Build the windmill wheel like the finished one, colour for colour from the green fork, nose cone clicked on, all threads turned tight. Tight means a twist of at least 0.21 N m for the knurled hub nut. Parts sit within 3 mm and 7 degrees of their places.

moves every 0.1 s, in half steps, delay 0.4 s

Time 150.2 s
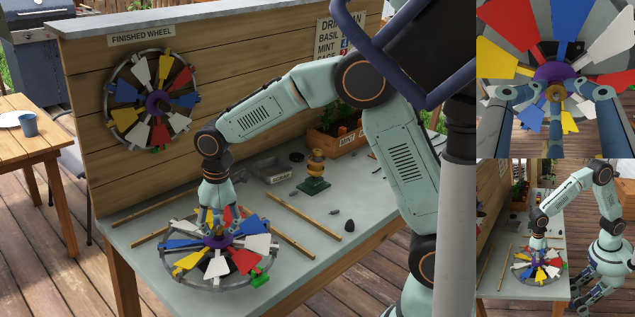C530 R487664451500600500498500400026t500479646i519510646m482510646e555556423

R500500500500612500500
R500500500500612500500
R498500500500612500500
R498500499500612500500t500508496i488495495m509493495
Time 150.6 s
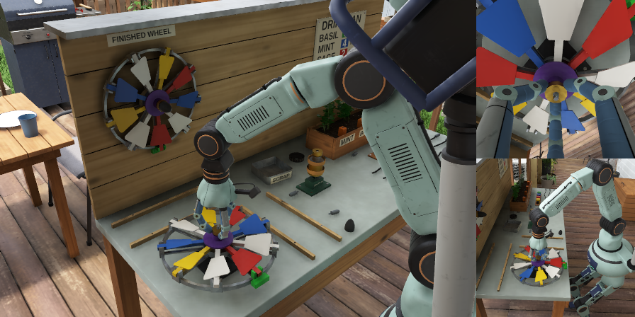C530 R487664451500600500425500434026t500479646i519510646m482510646e555556423

R500500498502610500500t500510496i485497494m509491495
R500500500500480500500t500512495i483498493m508488494
Ri483501494m508485494
Rm510486493
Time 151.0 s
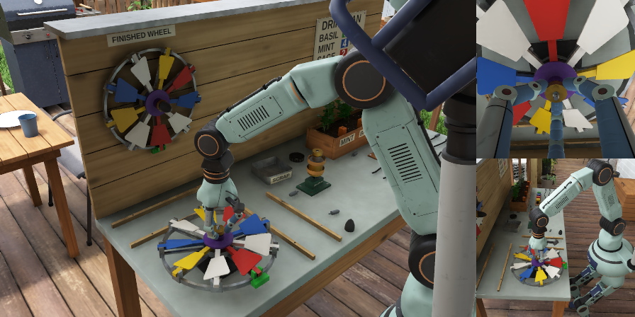C530 R487664452500600500401500511026t500478647i521507646m484512646e555556423

R499500504500500500500t500511495i487497495
hold
Rt500514493i484495492m516486490
R499500504500506500500t500521490i477490487m524482484
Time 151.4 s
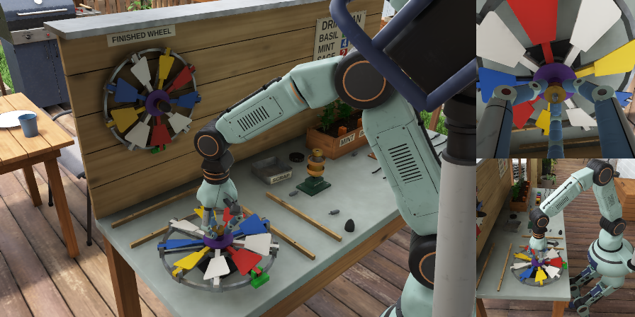C530 R487664451500600500400500502026t500479646i517510646m481511647e555556423

R499500504500512500500t500521489i476490486m525481483
R499500506500520500500
R499500506500526500500t500521489m524480483
R499500504500528500500
R499500504500528500500i474494486m522478483
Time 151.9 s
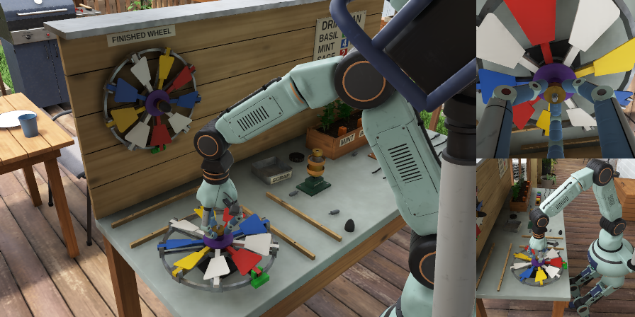C530 R487664451500600500400500507025t500479646i517508645m481512646e555556423

R499500504500530500500i473496485
R499498502500530502500
R499498502500524502500i471496485m521480484
R499500502500518500500
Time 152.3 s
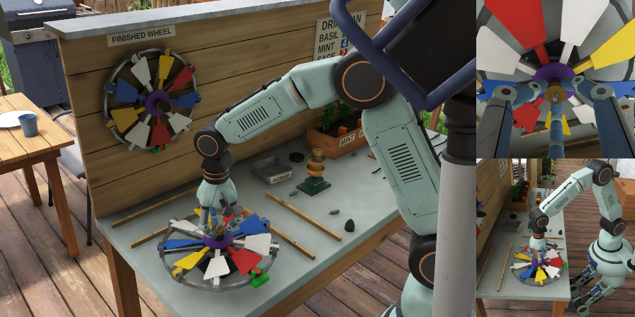C530 R487664451500600499403501526025t500480646i519506646m482511646e555556423

hold
hold
R498498500502508500500
R498498500502512500500
